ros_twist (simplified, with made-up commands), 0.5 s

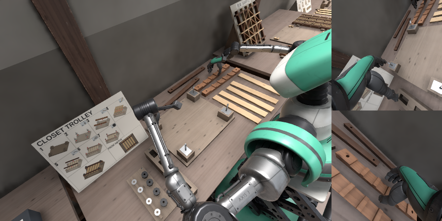R 642 -307 65, -2 1 -100, 99 14 -2, 53, tips 15 13 125, 21 81 125, 4 81 125, -13 82 122, -27 84 109. L 509 351 219, 0 1 -100, -82 57 0, 96, tips 15 12 123, 21 -106 124, 4 -106 125, -13 -107 122, -28 -104 102. Base. Camera 127 580 758, 54 -41 -73, -69 -72 -10

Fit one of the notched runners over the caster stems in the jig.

right_twist: {linear: {x: 0.016, y: 0.001, z: -0.029}, angular: {x: -0.01, y: -0.01, z: -0.08}}
right_gripper: {position: 0.054}
right_thumb: {thumb_x: 0.000, thumb_y: 0.000, thumb_z: 0.000}
right_index: {index_x: 0.000, index_y: 0.000, index_z: 0.000}
right_middle: {middle_x: 0.000, middle_y: 0.000, middle_z: 0.000}
right_ring: {ring_x: 0.000, ring_y: 0.000, ring_z: 0.000}
right_little: {little_x: 0.000, little_y: 0.000, little_z: 0.000}
left_twist: {linear: {x: 0.000, y: 0.000, z: 0.000}, angular: {x: 0.00, y: 0.00, z: 0.00}}
left_gripper: {position: 0.096}
left_thumb: {thumb_x: 0.000, thumb_y: 0.000, thumb_z: 0.000}
left_index: {index_x: 0.000, index_y: 0.000, index_z: 0.000}
left_middle: {middle_x: 0.000, middle_y: 0.000, middle_z: 0.000}
left_ring: {ring_x: 0.000, ring_y: 0.000, ring_z: 0.000}
left_little: {little_x: 0.000, little_y: 0.000, little_z: 0.000}
cmd_vel: {linear: {x: 0.000, y: 0.000}, angular: {z: 0.000}}
